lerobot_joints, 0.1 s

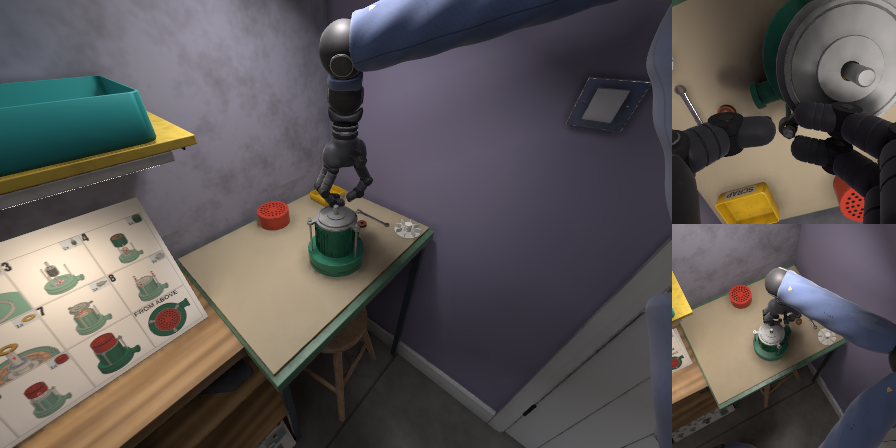R joints 130 27 -123 106 -69 30 59, 742 -128 163, 0 -1 -100, -27 96 -1, 13, tips 0 -18 159, 15 17 160, -15 17 160. Torso joints 525. Base. Head -8 36. Camera 144 -17 536, 79 -12 -60, -15 -99 0
{"j1.pos": 130.4, "j2.pos": 26.8, "j3.pos": -122.8, "j4.pos": 106.0, "j5.pos": -68.6, "j6.pos": 30.2, "j7.pos": 58.8, "grip.pos": 8, "thumb_x.pos": 0.0, "thumb_y.pos": -18.2, "thumb_z.pos": 159.0, "index_x.pos": 15.2, "index_y.pos": 17.0, "index_z.pos": 159.7, "middle_x.pos": -15.2, "middle_y.pos": 16.9, "middle_z.pos": 160.2, "t1.pos": 525.1, "forward.pos": 0.0, "left.pos": 0.0, "turn_left.pos": 0.0, "pan.pos": -8.4, "tilt.pos": 36.2}

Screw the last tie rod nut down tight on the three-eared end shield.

{"j1.pos": 131.4, "j2.pos": 26.3, "j3.pos": -124.5, "j4.pos": 106.2, "j5.pos": -66.8, "j6.pos": 30.8, "j7.pos": 34.9, "grip.pos": 8, "thumb_x.pos": 0.0, "thumb_y.pos": -18.9, "thumb_z.pos": 158.9, "index_x.pos": 15.2, "index_y.pos": 17.0, "index_z.pos": 159.6, "middle_x.pos": -15.2, "middle_y.pos": 17.9, "middle_z.pos": 161.2, "t1.pos": 525.0, "forward.pos": -0.1, "left.pos": -0.1, "turn_left.pos": 0.0, "pan.pos": -8.3, "tilt.pos": 36.2}
